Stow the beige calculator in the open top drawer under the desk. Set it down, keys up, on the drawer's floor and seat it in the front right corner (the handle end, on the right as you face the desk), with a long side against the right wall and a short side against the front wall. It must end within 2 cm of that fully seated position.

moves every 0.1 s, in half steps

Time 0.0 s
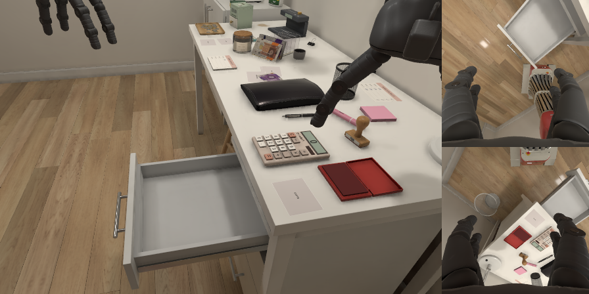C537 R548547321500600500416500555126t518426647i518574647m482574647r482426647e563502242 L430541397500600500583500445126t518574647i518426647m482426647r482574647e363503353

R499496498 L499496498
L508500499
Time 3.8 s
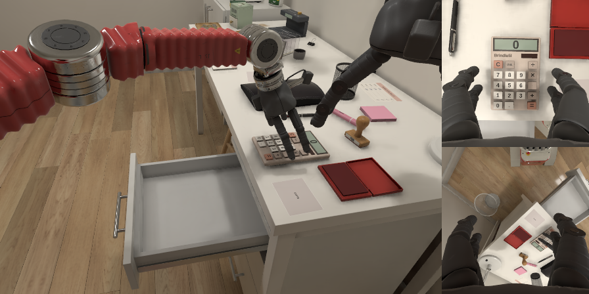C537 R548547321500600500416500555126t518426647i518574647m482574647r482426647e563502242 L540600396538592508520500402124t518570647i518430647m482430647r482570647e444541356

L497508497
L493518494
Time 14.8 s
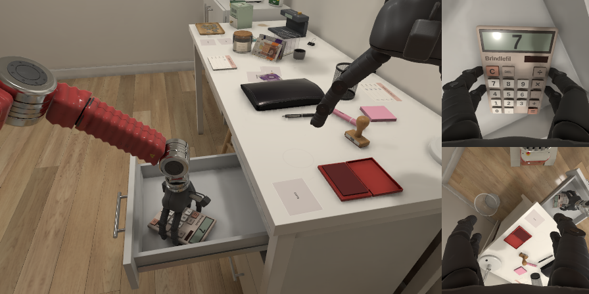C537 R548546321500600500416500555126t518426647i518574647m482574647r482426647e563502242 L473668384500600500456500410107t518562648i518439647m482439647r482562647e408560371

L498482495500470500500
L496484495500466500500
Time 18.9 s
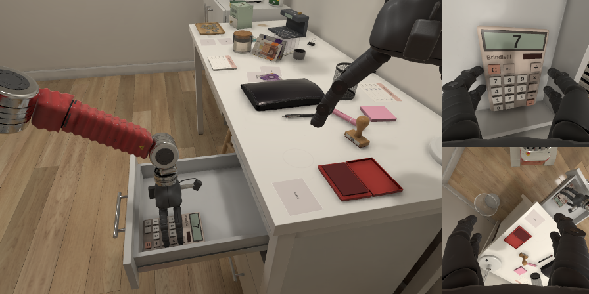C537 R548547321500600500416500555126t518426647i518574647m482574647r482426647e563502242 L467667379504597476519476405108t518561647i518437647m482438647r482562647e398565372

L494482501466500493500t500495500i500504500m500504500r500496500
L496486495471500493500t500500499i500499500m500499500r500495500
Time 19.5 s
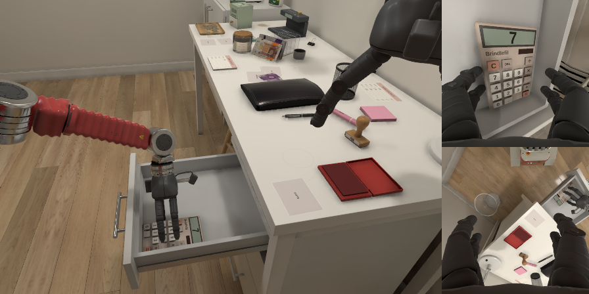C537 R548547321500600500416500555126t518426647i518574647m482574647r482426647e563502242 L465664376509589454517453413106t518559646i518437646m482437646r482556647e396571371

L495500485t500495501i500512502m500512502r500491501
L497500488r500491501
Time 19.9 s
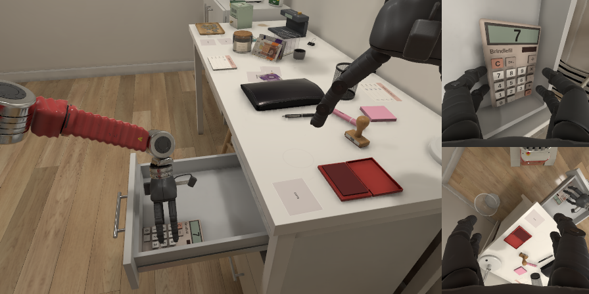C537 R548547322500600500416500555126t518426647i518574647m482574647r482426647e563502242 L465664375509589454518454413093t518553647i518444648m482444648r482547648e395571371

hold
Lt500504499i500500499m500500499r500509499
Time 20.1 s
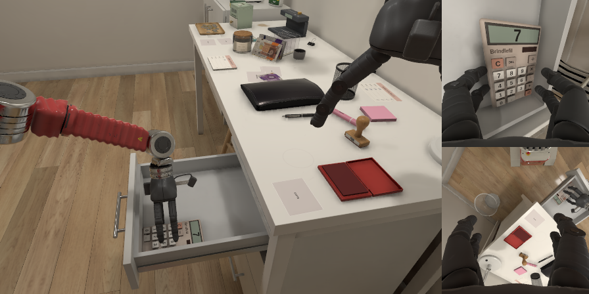C537 R548547322500600500416500555126t518426647i518574647m482574647r482426647e563502242 L465664375509589455518454413092t518552647i518444647m482444647r482546648e395571371

Lt500504499i500500499
L499494498
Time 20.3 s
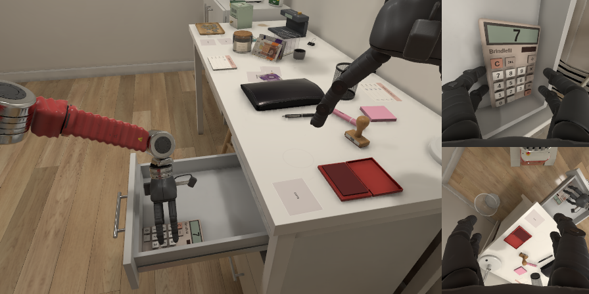C537 R548547321500600500416500555126t518426647i518574647m482574647r482426647e563502242 L465664374509588454518453413097t518555647i518442646m482442646r482554647e395571371

L499484507
L497470517t500501500r500502500
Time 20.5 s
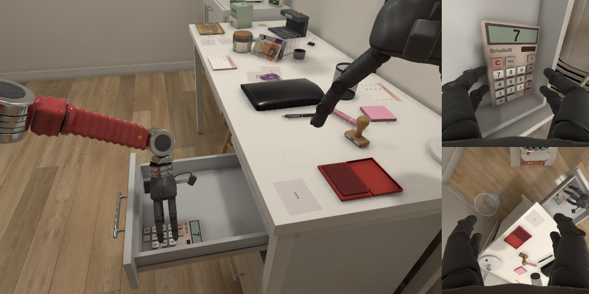C537 R548547321500600500416500555126t518426647i518574647m482574647r482426647e563502242 L465662375509588454517453413097t518556646i518443646m482443646r482555647e395570371

L495450528t500504500i500497500m500497500r500505500
L495434537t500508500i500493500m500493500r500508499
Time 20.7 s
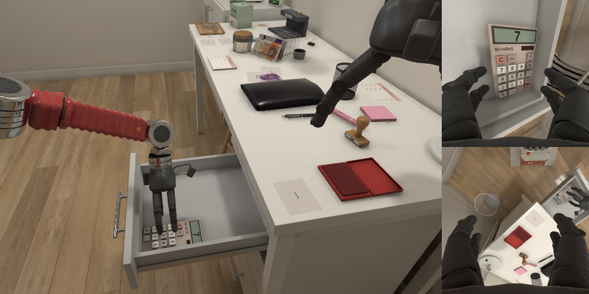C537 R548547321500600500416500555126t518426647i518574647m482574647r482426647e563502242 L464656379509588454518453413100t518558647i518442646m482442646r482558647e394568371

L499416542t500510500i500490500m500490500r500510499e499458507
L503408540t500510500i500489500m500489500r500511500e503454507
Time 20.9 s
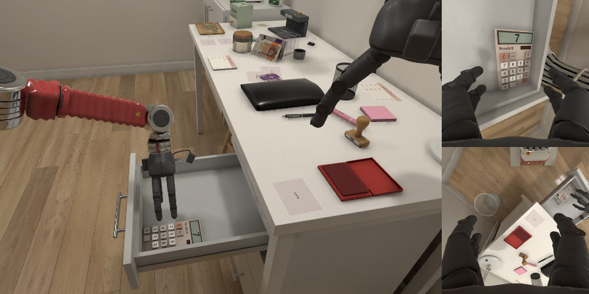C537 R548547321500600500416500555126t518426647i518574647m482574647r482426647e563502242 L464647384509588454518453413114t518565647i518435646m482435647r482564646e394564372

L504408538t500510500i500489500m500489500r500511500e504456505
L503418531
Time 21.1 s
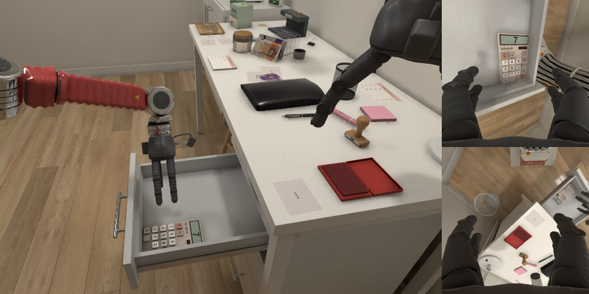C537 R548546321500600500416500555126t518426647i518574647m482574647r482426647e563503242 L465638388509588454518453413126t518572647i518427646m482427646r482572646e394559373

L502434525t500504500
L502448519r500501500
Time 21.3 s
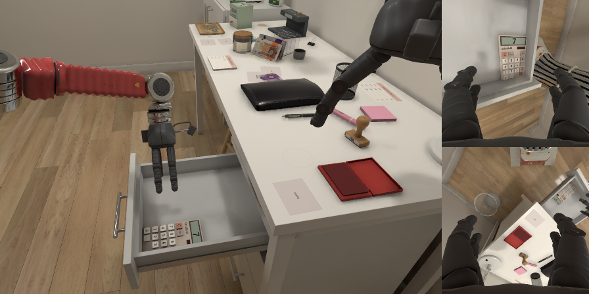C537 R548547321500600500416500555126t518426647i518574647m482574647r482426647e563502242 L465631391509588454518453413126t519574646i518426646m482426646r482574646e394556373

L500460515
L500474509
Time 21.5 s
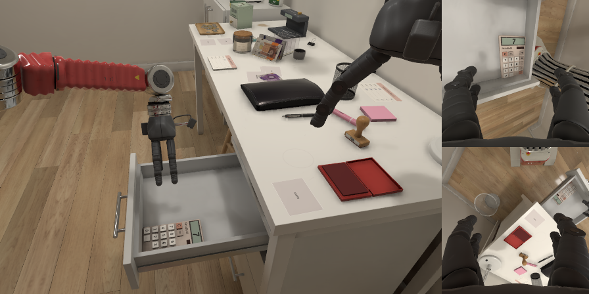C537 R548547321500600500416500555126t518426647i518574647m482574647r482426647e563502242 L465627392509588454518453413126t519574646i518426646m482426646r482574646e395554373

L502486504
hold
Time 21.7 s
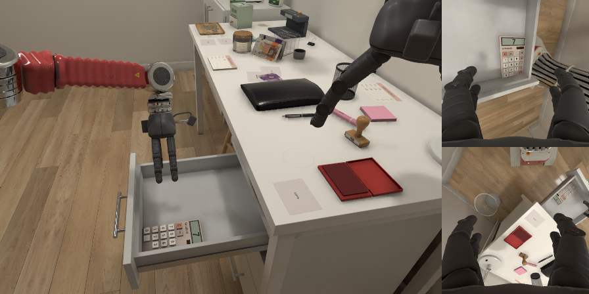C537 R548547321500600500416500555126t518426647i518574647m482574647r482426647e563502242 L465627392509588454518453413126t519574646i518426646m482426646r482574646e395553373

hold
hold
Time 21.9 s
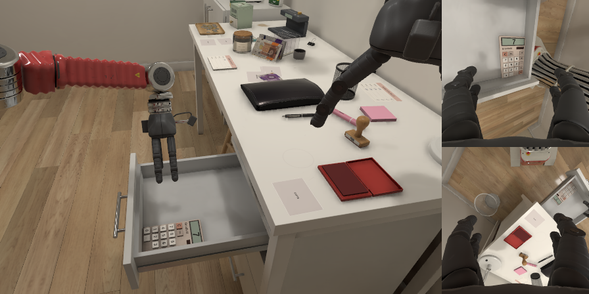C537 R548547321500600500416500555126t518426647i518574647m482574647r482426647e563503242 L465627392509588454518453413126t519574646i518426646m482426646r482574646e395553373

hold
hold
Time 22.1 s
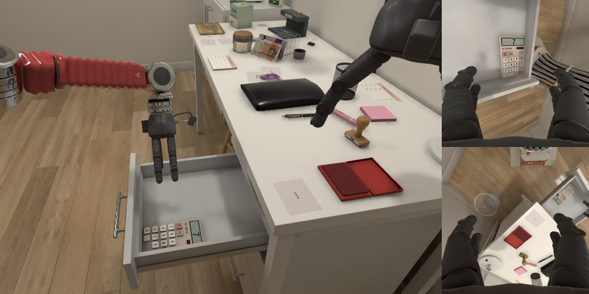C537 R548547321500600500416500555126t518426647i518574647m482574647r482426647e563502242 L465627392509588454518453413126t519574646i518426646m482426646r482574646e395553373

hold
hold
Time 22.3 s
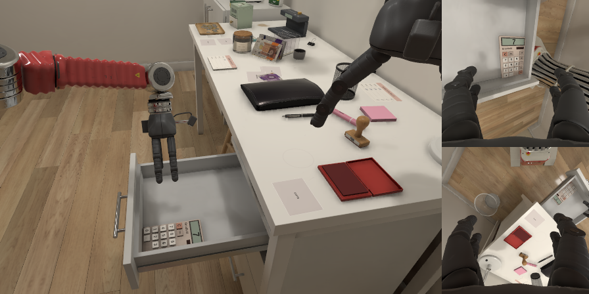C537 R548547321500600500416500555126t518426647i518574647m482574647r482426647e563502242 L465627392509588454518453413126t519574646i518426646m482426646r482574646e395553373

hold
hold
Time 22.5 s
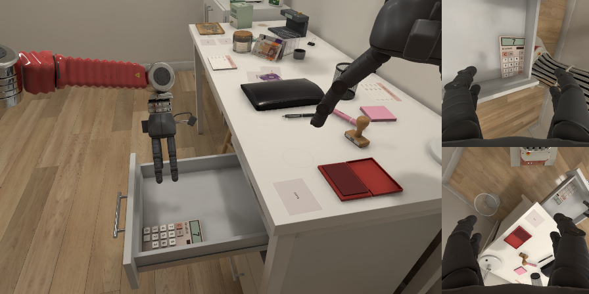C537 R548547321500600500416500555126t518426647i518574647m482574647r482426647e563502242 L465627392509588454518453413126t519574646i518426646m482426646r482574646e395553373

done
